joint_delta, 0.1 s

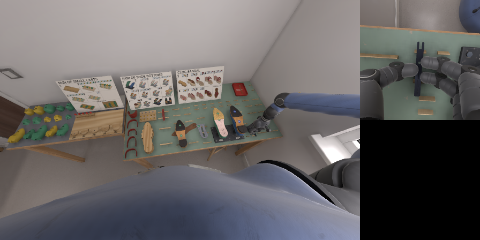R joints 75 71 -119 97 -54 -8 17, 513 -616 27, -11 -2 -99, -14 99 0, 3, tips 0 -14 159, 15 11 160, -15 11 160. Torso joints 945. Base. Camera 121 -11 943, 49 0 -87, -1 -100 -1

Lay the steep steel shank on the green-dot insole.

R504502502504494500501497t500503499i500498499m500498500 B500500500
